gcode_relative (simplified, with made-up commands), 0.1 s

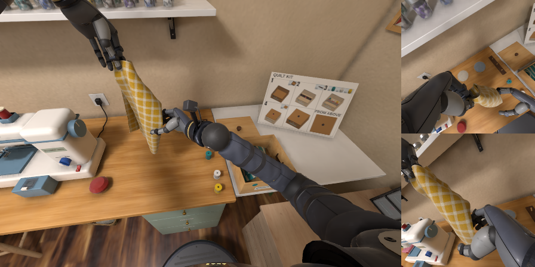R 500 86 308, 13 92 -37, 99 -14 0, 45, tips 15 17 124, 21 77 125, 4 77 126, -13 78 122, -28 79 109. L 566 148 483, -38 -21 -90, -92 8 37, 0, tips 13 -39 124, 22 -50 126, 3 -49 125, -13 -47 121, -27 -49 109. Base. Head -8 48. Camera 128 -11 657, 66 -9 -74, -14 -99 0

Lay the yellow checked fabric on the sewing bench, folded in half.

T1 G91 G1 X0.0 Y0.0 Z0.0 A0.0 B0.0 C0.0 S45.4
